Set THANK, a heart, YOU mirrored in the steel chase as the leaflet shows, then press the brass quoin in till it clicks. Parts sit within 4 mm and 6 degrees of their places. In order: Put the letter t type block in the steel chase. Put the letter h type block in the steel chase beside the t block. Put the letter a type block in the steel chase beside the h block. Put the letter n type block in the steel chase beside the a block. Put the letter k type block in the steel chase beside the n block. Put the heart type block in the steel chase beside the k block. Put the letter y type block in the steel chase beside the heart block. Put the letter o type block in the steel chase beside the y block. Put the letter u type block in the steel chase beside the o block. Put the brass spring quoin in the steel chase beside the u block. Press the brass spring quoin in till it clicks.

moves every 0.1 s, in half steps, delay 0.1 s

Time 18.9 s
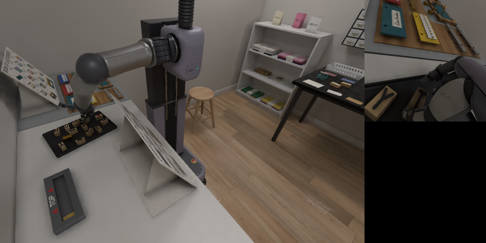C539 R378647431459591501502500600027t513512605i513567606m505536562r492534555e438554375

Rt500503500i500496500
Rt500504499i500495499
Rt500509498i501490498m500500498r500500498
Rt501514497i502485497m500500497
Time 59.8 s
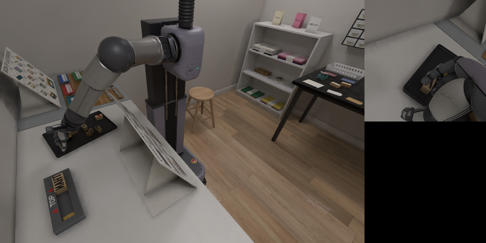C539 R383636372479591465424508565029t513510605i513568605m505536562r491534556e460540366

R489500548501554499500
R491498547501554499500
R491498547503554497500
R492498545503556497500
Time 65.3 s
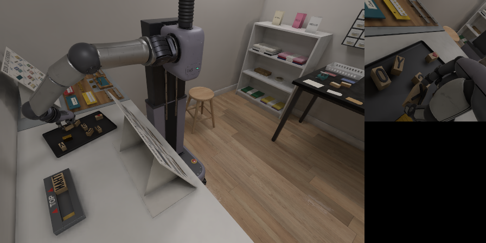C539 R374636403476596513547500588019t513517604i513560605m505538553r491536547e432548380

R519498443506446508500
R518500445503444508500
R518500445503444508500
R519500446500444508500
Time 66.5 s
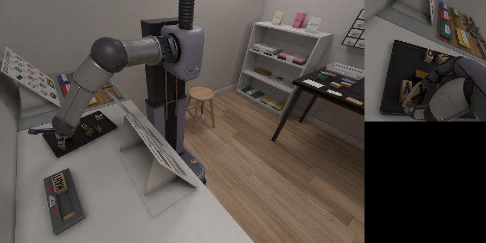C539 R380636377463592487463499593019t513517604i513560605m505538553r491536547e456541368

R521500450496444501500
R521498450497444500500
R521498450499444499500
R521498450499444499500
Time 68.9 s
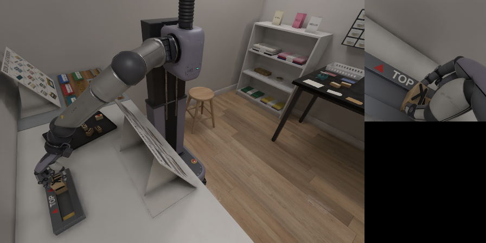C539 R401637330522596482414510449019t513517604i513560605m505538553r491536547e468548363

R511510483
R508516491
R503516497
hold
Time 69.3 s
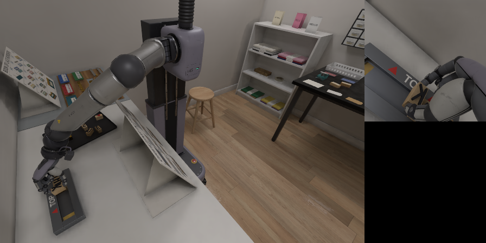C539 R403639327524596487422511438019t513517604i513560605m505538553r491536547e467550363

hold
hold
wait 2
R503502503501500501500
R501508504
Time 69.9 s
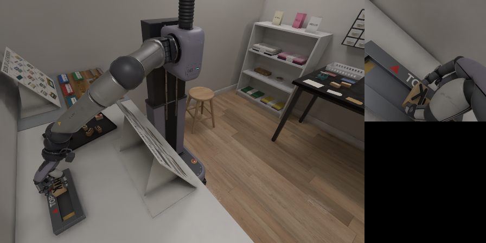C539 R403640326524596487422511438019t513517604i513560605m505538553r491536547e466551363

R501512504
R501514504
R500514503
R499512501500500503500
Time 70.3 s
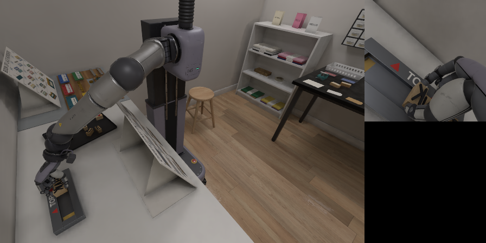C539 R403642327523596488422511438019t513517604i513560605m505538553r491536547e466552363

R500512500496500507500
R503512503492500511500
R504512507489500514500
R504510510487500516500
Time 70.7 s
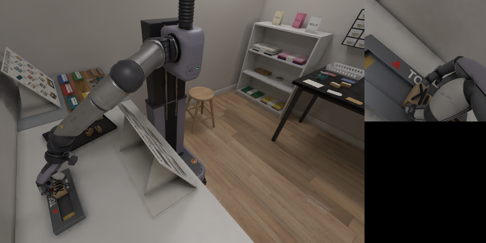C539 R403644327521597487422508438019t513517604i513560605m505538553r491536547e466554363

R502508510
hold
R500502506
R501500504499500501500
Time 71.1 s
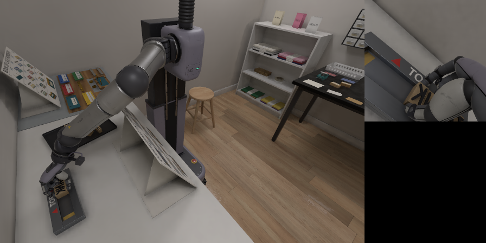C539 R403646328515597481422500438019t513517604i513560605m505538553r491536547e470557363

hold
hold
hold
Rt500511498
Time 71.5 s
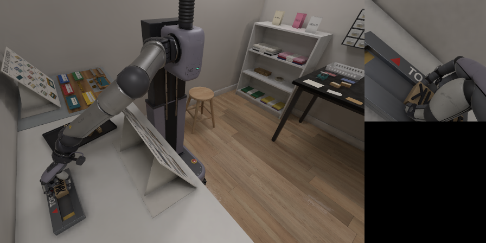C539 R403646328514597481422499438019t514517604i513560605m505538553r491536547e470557363

R500500503t500505499i500494499
Rt500499500i500501500
Rt500498500i500501500
R501494501t500497500i500502500
R501484501t500496500i500503500
R501472501t499494500i500505500m500499503r500499502
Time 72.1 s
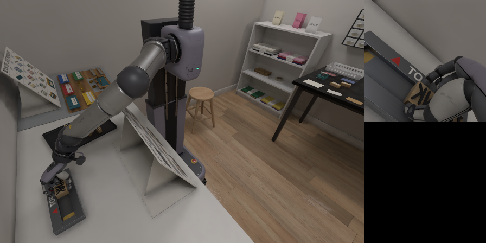C539 R403646328514597481422499438022t514515604i513563605m505538553r491536547e470557363

R500456506500498500500t499496500m500499506r500499504
R496446513500496500500m500499506r500499504
R488450533501486496500m500500505r500499505
R478462557500476492500m500500504r500499504
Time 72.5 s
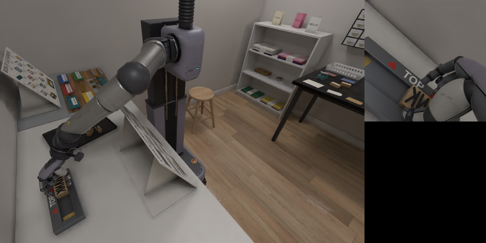C539 R403641329514597481422499437029t513510604i513567605m505536558r491535551e471553363

R466476584503466486500r500499503
R459486602503458483500r500500502e417514516
R456490614505454480500
R456494616508450480500
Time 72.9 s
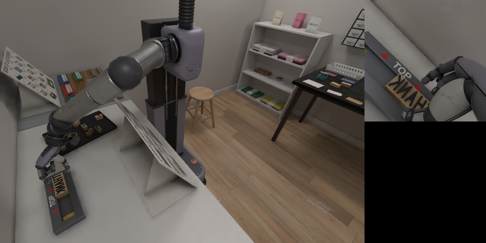C539 R399636338522596485432504426029t513510604i513568605m505536562r491534555e463551364

R457494615510450482500
R459494614511450480500
R462494611513450481500
R464494608513450481500
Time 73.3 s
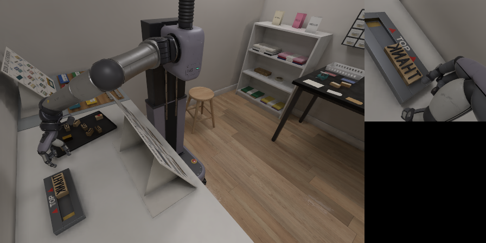C539 R392636356534594496454513412029t513510604i513568605m505536562r491534555e449555369

R467494602513448484500
R470496599514448486500
R473496596515448487500
R476496594514448489500
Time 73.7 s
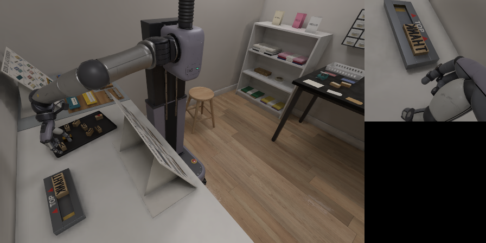C539 R387635372541590513481522404029t513510604i513568605m505536562r491534555e436559377

R480496589514448489500
R483496586513448490500
R487496585511448491500
R491496584508446491500
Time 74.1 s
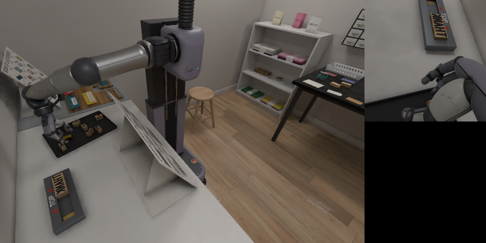C539 R383635387541586531509530405029t513510604i513568605m505536562r491534555e427560385

R495498579507446493500
R498498576504444493500
R502498572501444493500
R505498569500444492500
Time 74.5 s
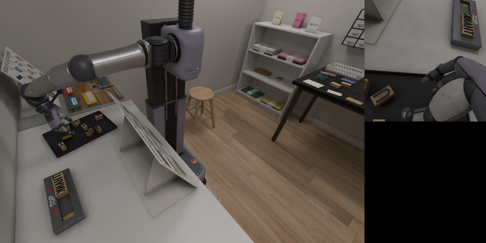C539 R382635400534583544536532413029t513510604i513568605m505536562r491534555e422560391

R508498564497446492500
R512498559497446492500
R515498556496446490500
R518500554494446489500
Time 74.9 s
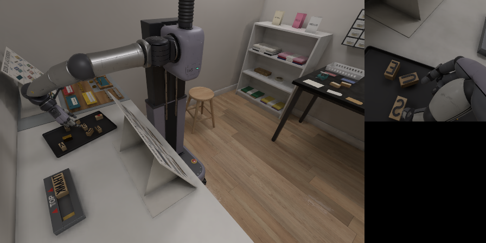C539 R382635410523582552561529426029t513510604i513568605m505536562r491534555e420560393

R519500549494446489500
R520500545496446487500
R522500541496446487500
R522500538496446487500
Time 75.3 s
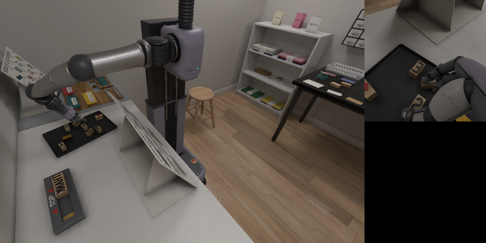C539 R384635418513583554581523446029t513510604i513568605m505536562r491534555e421561392

R524500535496446487500
R524502532496446490500
R524504529497446492500
R523506528497446492500
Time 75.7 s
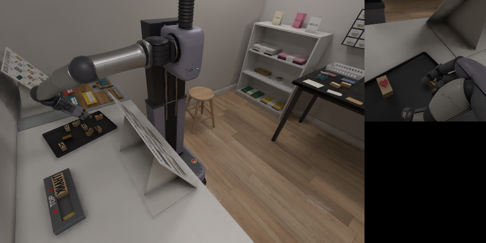C539 R386635424503584554594516471029t513510604i513568605m505536562r491534555e424561388

R524506527497446492500
R524506524499444493500
R524504524499444493500e541498461
R524504521499444493500e542496463
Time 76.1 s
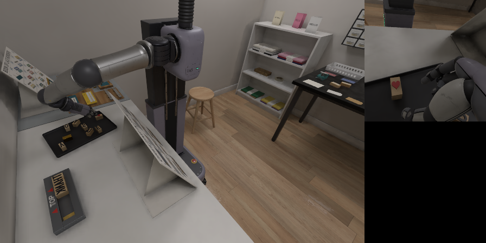C539 R389637428491585552599512498029t513510604i513568605m505536562r491534555e430561382

R524504521499446493500e542494466
R521504521499446493500e543496467
R521504521500446492500e539496471
R520504520501446490500
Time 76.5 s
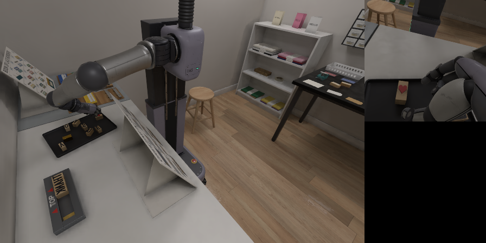C539 R392638431480586546596508527029t513510604i513568605m505536562r491534555e436561376

R521504518501450490500
R519504515501454490500
R516502513501464490500
R510502510501474493500
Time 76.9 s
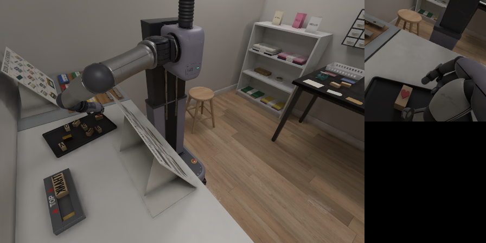C539 R395639433472587540586504551029t513510604i513568605m505536562r491534555e442560373

R507500507501484496500
hold
hold
hold
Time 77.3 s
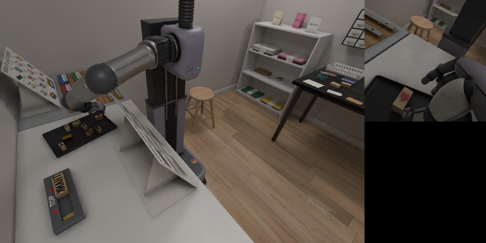C539 R396639435471588537579501561029t513510604i513568605m505536562r491534555e444560371

hold
R494514511
R488528521
R486538526
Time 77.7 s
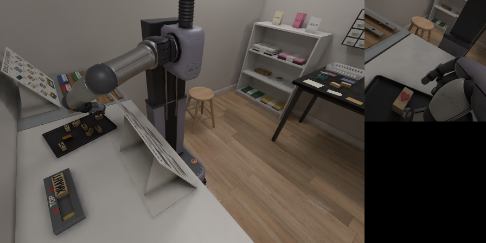C539 R395640435471588537579500562029t513510604i513568605m505536562r491534555e444560371

R488540521500500500500
R493534513
R497526506500500500500t500505500i500496500
R501518501t500512500i500489500
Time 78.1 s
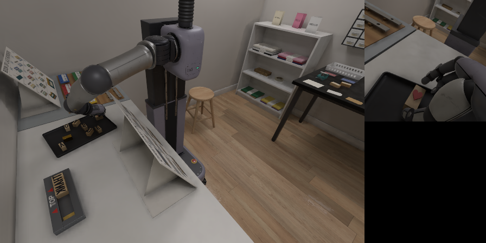C539 R393646438471588537579500561029t513510604i513568605m505536562r491534555e439562375

R503510500t500505500i500496500
Ri500498500
Rt500502500i501496499
Rt500507499i501490498m500500498r500500498
